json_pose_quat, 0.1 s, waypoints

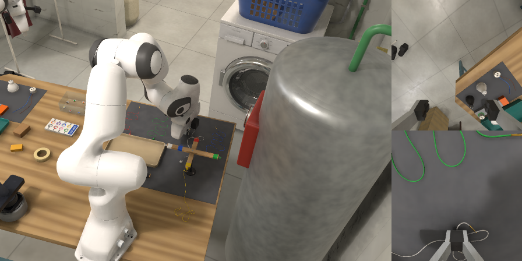R 587 -445 20, 0 0 -100, 99 -14 0, 0. L 722 419 227, 6 -2 -100, -62 -79 -2, 80. Camera -525 -776 1218, 68 17 -72, 32 -95 7
{"right": {"position": [0.587, -0.445, 0.020], "rotation": [0.001, -0.755, -0.656, 0.000], "gripper": 0.000}, "left": {"position": [0.722, 0.419, 0.227], "rotation": [0.001, 0.945, -0.326, 0.031], "gripper": 0.080}}

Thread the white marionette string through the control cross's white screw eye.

{"right": {"position": [0.584, -0.447, 0.053], "rotation": [0.030, -0.732, -0.680, -0.024]}, "left": {"position": [0.722, 0.420, 0.227], "rotation": [0.001, 0.943, -0.333, 0.031]}}
